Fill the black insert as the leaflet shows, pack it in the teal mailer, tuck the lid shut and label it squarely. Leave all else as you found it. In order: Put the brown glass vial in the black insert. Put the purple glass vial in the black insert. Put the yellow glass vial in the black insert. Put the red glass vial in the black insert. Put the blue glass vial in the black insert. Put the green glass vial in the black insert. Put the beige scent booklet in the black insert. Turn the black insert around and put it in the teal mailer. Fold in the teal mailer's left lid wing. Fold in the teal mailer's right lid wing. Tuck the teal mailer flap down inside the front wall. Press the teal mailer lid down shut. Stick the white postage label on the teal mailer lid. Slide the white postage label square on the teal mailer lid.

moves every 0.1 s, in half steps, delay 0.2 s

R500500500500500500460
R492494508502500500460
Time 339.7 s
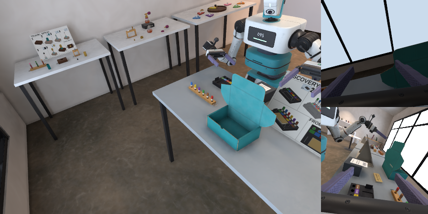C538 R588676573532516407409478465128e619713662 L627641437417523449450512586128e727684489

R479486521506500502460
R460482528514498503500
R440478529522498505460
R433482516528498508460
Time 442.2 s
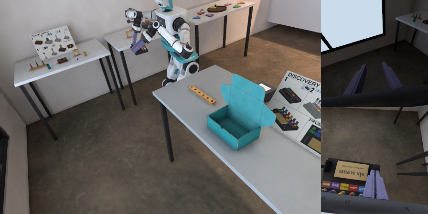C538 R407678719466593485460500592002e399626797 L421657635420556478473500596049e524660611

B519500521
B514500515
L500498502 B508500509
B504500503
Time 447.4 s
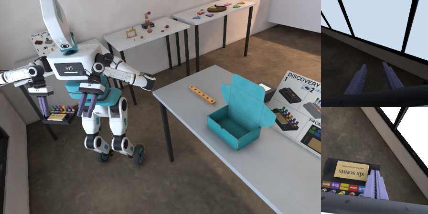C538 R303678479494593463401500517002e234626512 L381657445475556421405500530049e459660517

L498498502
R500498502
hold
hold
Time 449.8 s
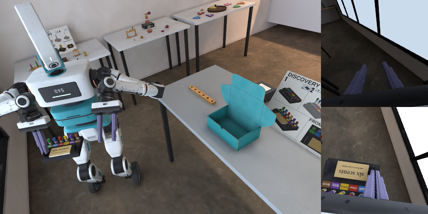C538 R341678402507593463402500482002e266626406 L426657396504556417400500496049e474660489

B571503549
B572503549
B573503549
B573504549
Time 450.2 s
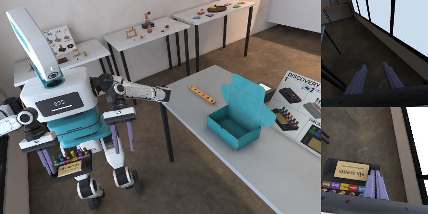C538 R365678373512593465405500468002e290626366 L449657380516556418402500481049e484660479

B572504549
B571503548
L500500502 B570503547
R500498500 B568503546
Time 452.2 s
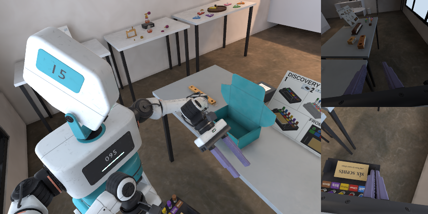C538 R481677304529593476435500424002e416626261 L550657353555556438425500433049e527660456

B502500507
L500500500 B504500516
B507500524
B509500532
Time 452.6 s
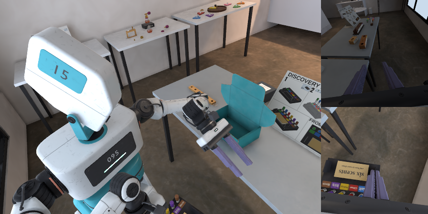C538 R483677304529593476437500423002e420626261 L552657355557556439427500432049e526660458

L500500502 B511500539
R502500502 B513501547
B515501553
B516501559
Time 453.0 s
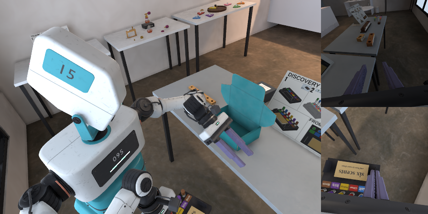C538 R495677310532593480445500416002e438626260 L557657367563556446435500424049e520660469

B517501564
L500500502 B518501569
B520501573
B521501576
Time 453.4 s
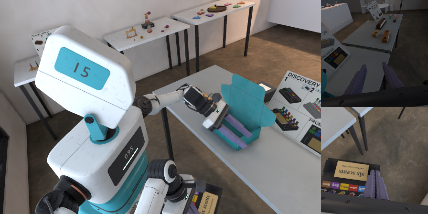C538 R511678321534593485460500409002e460626262 L563657387571556457448500415049e512660480

B521502579
B521502580
B522502581
B522502581
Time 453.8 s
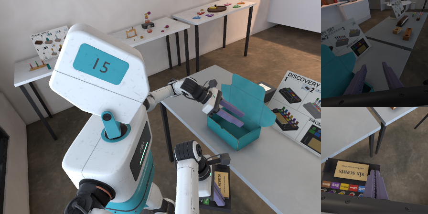C538 R531678340537593493482500402002e495626271 L566657418579556474469500405049e494660496

B522501580
B521501578
B520501575
B519502571
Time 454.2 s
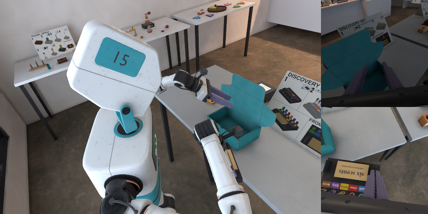C538 R548678370537593504510500401002e537626296 L560657454583556497496500400049e466660509

B518502567
B517501563
B515500557
B514500551
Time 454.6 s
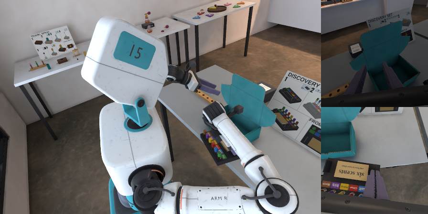C538 R555678392536593511529500404002e554626314 L550657477582556513516500401049e451660513

B512501544
B510501537
L500500500 B508500529
R500498498 L502498498 B506500521
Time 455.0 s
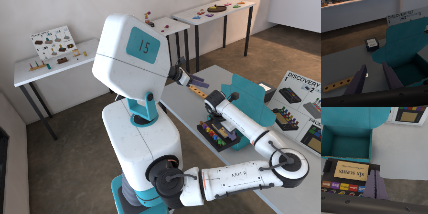C538 R557678411534593516544500410002e569626334 L539657494579556526531500405049e435660514

B503500513
R500498498 L500500498
R498498498
hold
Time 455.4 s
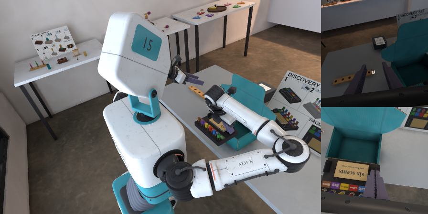C538 R557678419532593519550500413002e574626343 L534657501577556532538500407049e428660514

hold
hold
hold
hold
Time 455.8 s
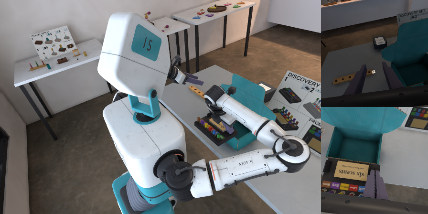C538 R557677419532593519550500414002e574626343 L533657501577556532538500408049e428660513

R513502511
R529506526
R544508539
R555510549
R561512554
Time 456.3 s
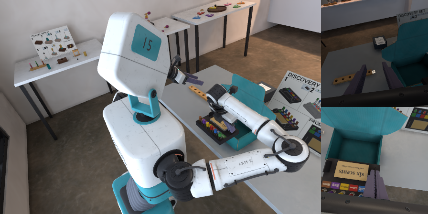C538 R561678423532593519550500413002e574627345 L533657501577556532538500408049e428660514

R563512556
R561510556
R559510553
R550508543
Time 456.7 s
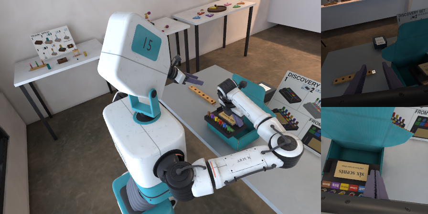C538 R575681435532593518550500413002e573630352 L533657501577556532538500408049e428660514

R534506530
R517502517
hold
hold
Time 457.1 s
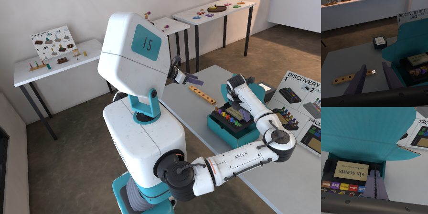C538 R584683442532593518550500413002e573631356 L533657501577556532538500408049e429660514

hold
R502506502
R504518504
R506530508
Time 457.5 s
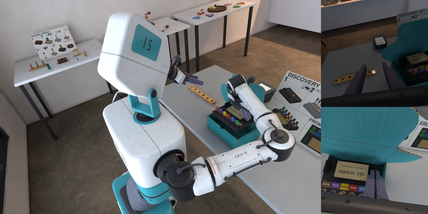C538 R584683443532593519550500414002e572631357 L533657501577556532538500408049e428660514

R508538508502502500500
R504546506
R500552502
R500552500
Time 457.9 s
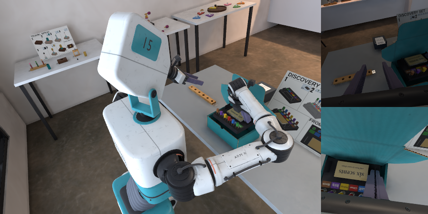C538 R586691445533593519549500413002e572635358 L533657501577556532538500408049e428660514

R500552500
R500548500
R500540500
R500530500
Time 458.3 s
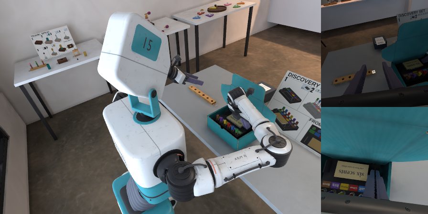C538 R586701445533593519549500413002e573640357 L533657501577556532538500408049e428660514

R498522500
R498516500
R500510500
R500510498
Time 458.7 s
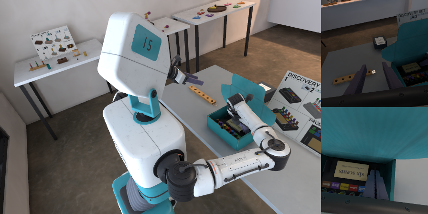C538 R586709445533593519549501413002e572644357 L533657501577556532538500408049e428660514

hold
hold
R500500500
hold
hold
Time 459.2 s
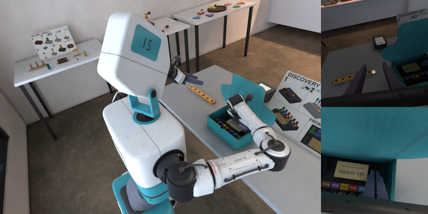C538 R586709445532593519549501413002e572644357 L533657501577556532538500408049e428661514

hold
R500502500500500500512 L500500500500500500478
hold
hold
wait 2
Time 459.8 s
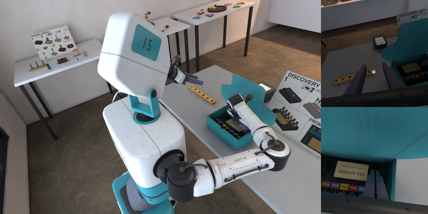C538 R586709445532593519549501413012e572644357 L533657501577556532538500408029e428660514

hold
R500496500 L506498502500504502500
R500490500 L523496511502514506500
R500478498 L543494521505528512500
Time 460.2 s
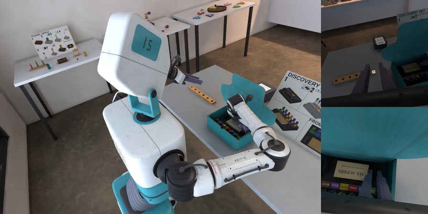C538 R586709445532593519549501413014e572644357 L534657501577556531537501407027e429660514

R500458498 L558490531507542520500
R496438498 L568488534509550525500
R492416494498498500500 L568490532509552523500
R497410484498490500500 L563494526509552523500
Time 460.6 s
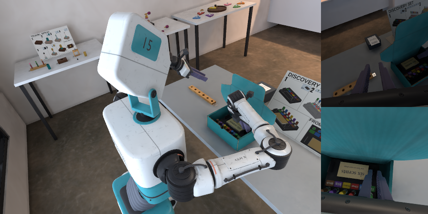C538 R586702445533593520549501413014e573641357 L544656506575565515513507401027e435659514

R514420469498472500500 L557496519509554525500
R531438454498456500500 L551498511509554525500
R543454446498448502500 L544504503511552525500
R547466445498442502500 L532510494511552523500
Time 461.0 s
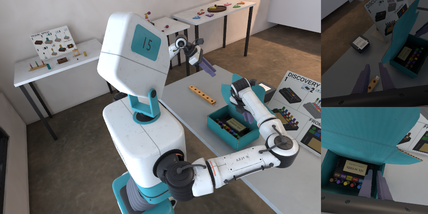C538 R588682438529593524566499425014e575632348 L559654512560579487465511407027e461649512

R549470443500440500500 L521516481511552523500
R547470443500440500500 L514520473511552525500
R545468445498440500500 L510522469511552525500
R543470448496440500500 L506524470509546521500
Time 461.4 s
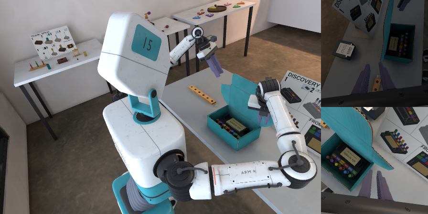C538 R597676427517593533589500455014e575632335 L564657509539588474433508426027e475640507

R543470456498440500500 L503524478507530514500
R538468466498440500500 L503520486506516508500
R529468482498440500500 L502512494
R520470507498442498500
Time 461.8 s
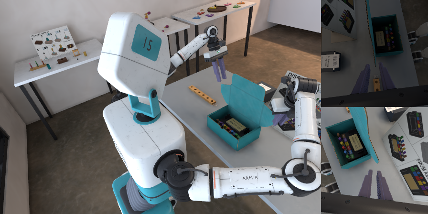C538 R607669416500593536600500499014e575632329 L565662503518594470414500449027e489629496

R505472546498446498500
R494480568496456498500 L500500502
R489498557496472498500
R492508534498486498500
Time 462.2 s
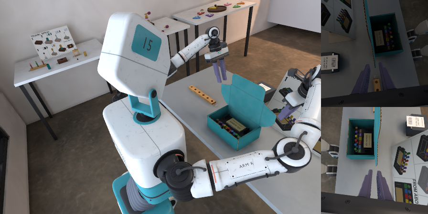C538 R610662423484594531590500544014e573625350 L565663503517594471413500450027e490629495

R499506512
hold
hold
R500508504500500500514 L502508498
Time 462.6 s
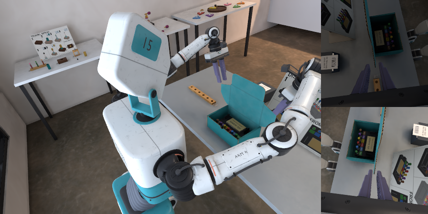C538 R608663428483594529587500550014e572624356 L565663503517594471413500450027e490629495

R498518506 L504518494
R495528510 L505528490
R493534512 L505536488
R493538512 L507538488
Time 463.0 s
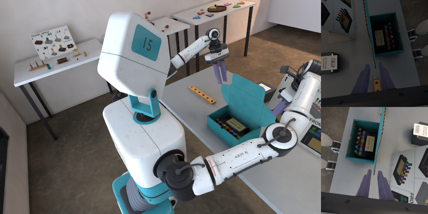C538 R608666429483594529587500550028e572626356 L566666501517594471413500450027e490632496

R495538512 L507536490
R495530510 L505530490
R496520508 L504522492
R498510504
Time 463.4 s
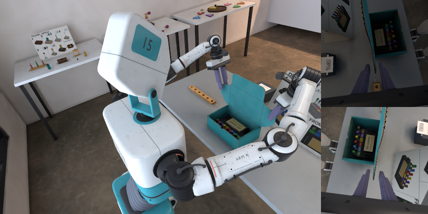C538 R607674431483594529587500550028e573630355 L567674499517594471414500450027e489638497

hold
R500500500
L500500500
R500500500502498500472 L500500500498500500472
hold
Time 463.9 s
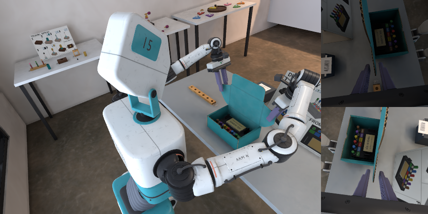C538 R606676432483594529587500550028e573631355 L568675499517594471414500450027e489639497

R500500500500500500500
hold
R498500500500502500500
R496500500500508498500 L496500498500492500500
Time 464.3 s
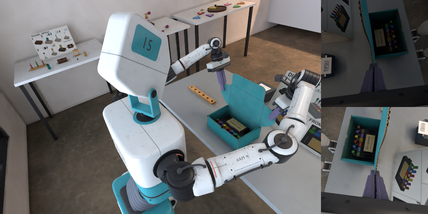C538 R606676432482594530586500550002e573631355 L568675499517594470413500450002e489639497

R494500498500516498500 L494500496500484502500
R490500495500526500500 L490500493500474502500
R486500495500532500500 L488500491500468502500
R484500495500534500500 L487500489500464502500
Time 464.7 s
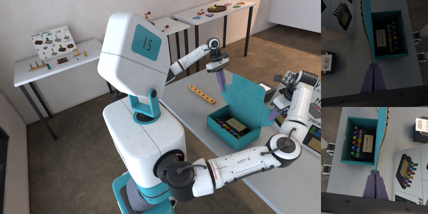C538 R605676431486594531591500542002e574632351 L567675498520594472418500443002e487641499

R484500495500536500500 L487500487500464502500e469514520
R484500497500536500500 L489500487500464502500
R484500499500536500500 L491502485500464502500
R484500499500536500500 L491502485500464502500
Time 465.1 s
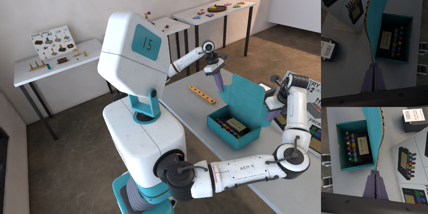C538 R602676430495594534599500516002e575633342 L564675496527594478437501423002e480646504

R484500501500536500500 L493500486498464502500
R486500503500536502500 L493500486498464504500
R486500503500536502500 L495500484498464504500
R486500503500536500500 L495500484500464502500
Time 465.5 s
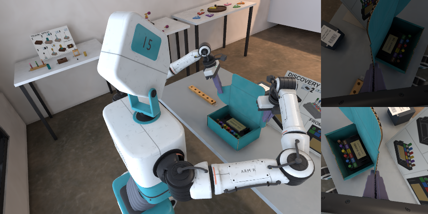C538 R598676430505594535599500485002e576633337 L562675492533594488464500407002e475649506

R486500505500536500500 L497500484500466502500
R486500505500536500500 L497500484498466502500
R486500507500536500500 L499500484498464502500
R486500507500536500500 L499500484500464502500
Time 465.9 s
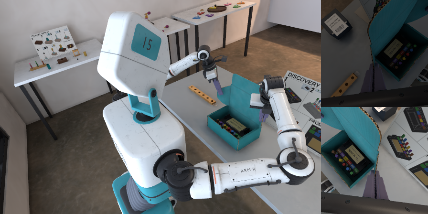C538 R595676431515594532591500458002e575632338 L561675489535594497491500400002e475650506

R487500509500534500500 L501500484500464502500e510486497
R487500509500534500500e497484522 L501500484498464502500e512480497
R487500511500536500500 L503500484498464502500e510478497
R489500511500536500500 L503500484498464502500e516472493
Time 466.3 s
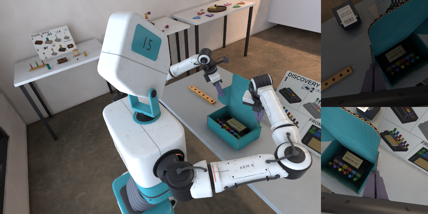C538 R592676433522594527576500435002e575629342 L562675486534594507519500402002e477648505

R489500511500536500500 L505500484498466502500e514474493
R491500514500536500500 L505500484500466500500e517472491
R491502512502532496500 L505502484500466498500e512472493
R486508501509520486500e497494512 L495508486507478486500e488486507
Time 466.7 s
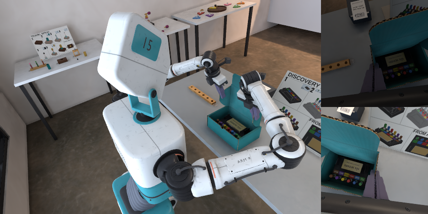C538 R590675436529594519555500416002e574627349 L563675482531594516545500411002e481642504

R480516493515508475500e505508474 L485516487513492475500e465506522
R479520489518502471500 L479520489516498471500
R481522489516500471500 L479522489516500471500
R483524489516500471500 L481524489516500471500
